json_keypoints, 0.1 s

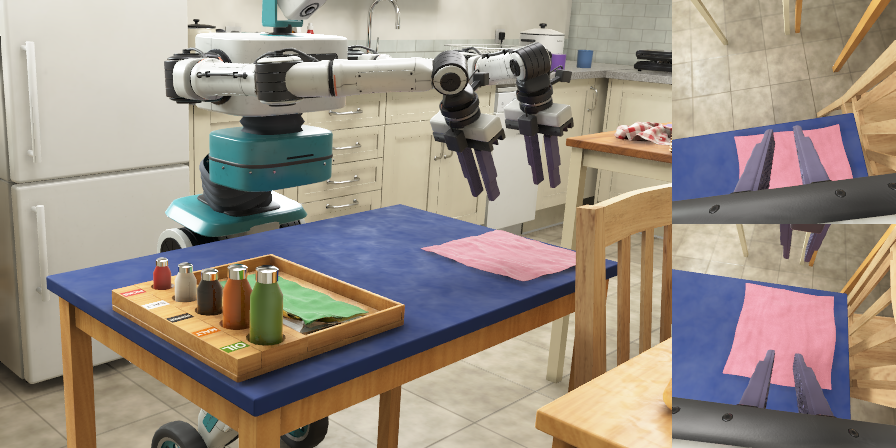R 611 39 146, 2 50 -87, 100 -5 -1, 28. L 620 245 145, 2 38 -93, 100 -4 0, 29. Base. Camera 1474 -1239 480, -68 69 -26, 71 71 3
{"right": {"points": [608.9, -20.4, 250.3, 587.2, 40.5, 146.4, 634.9, 38.3, 146.1]}, "left": {"points": [618.2, 199.4, 255.9, 644.6, 243.8, 144.9, 596.0, 245.7, 144.8]}, "base": [0.0, 0.0, 0.000]}

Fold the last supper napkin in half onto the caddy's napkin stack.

{"right": {"points": [608.8, -20.4, 247.4, 587.1, 40.5, 143.5, 634.8, 38.3, 143.2]}, "left": {"points": [618.1, 199.5, 253.5, 644.5, 243.8, 142.4, 595.9, 245.8, 142.3]}, "base": [0.1, 0.0, 0.000]}
